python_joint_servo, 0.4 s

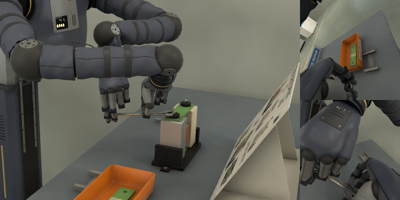R joints 71 33 -71 72 115 -97 -84, 505 -151 140, -15 1 -99, -57 82 9, 3, tips 19 32 107, 19 56 108, 6 45 64, -10 42 58, -21 41 52. L joints 74 -3 -87 96 44 -72 43, 432 -202 140, 11 8 -99, -57 82 0, 9, tips 15 -35 124, 24 -58 126, 6 -59 126, -10 -40 66, -22 -39 60. Torso joints 722. Base. Camera 1104 -1194 585, -46 83 -32, 87 50 3
right.servo_j([1.231, 0.584, -1.234, 1.252, 2.004, -1.694, -1.461])
right.gripper.move(0.003)
right.move_thumb(0.019, 0.032, 0.107)
right.move_index(0.019, 0.056, 0.108)
right.move_middle(0.006, 0.045, 0.064)
right.move_ring(-0.010, 0.042, 0.058)
right.move_little(-0.021, 0.041, 0.052)
left.servo_j([1.296, -0.053, -1.527, 1.671, 0.766, -1.262, 0.757])
left.gripper.move(0.009)
left.move_thumb(0.015, -0.035, 0.124)
left.move_index(0.024, -0.058, 0.126)
left.move_middle(0.006, -0.059, 0.126)
left.move_ring(-0.010, -0.040, 0.066)
left.move_little(-0.022, -0.039, 0.060)
torso.move(0.722)
base.move(0.000, 0.000, 0.000)

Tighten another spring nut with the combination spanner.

right.servo_j([1.231, 0.571, -1.235, 1.233, 1.999, -1.694, -1.467])
right.gripper.move(0.000)
right.move_thumb(0.016, 0.034, 0.105)
right.move_index(0.019, 0.051, 0.105)
right.move_ring(-0.010, 0.042, 0.057)
left.servo_j([1.296, -0.046, -1.524, 1.672, 0.768, -1.259, 0.751])
left.gripper.move(0.007)
left.move_thumb(0.015, -0.036, 0.125)
left.move_middle(0.006, -0.057, 0.125)
left.move_little(-0.021, -0.039, 0.060)
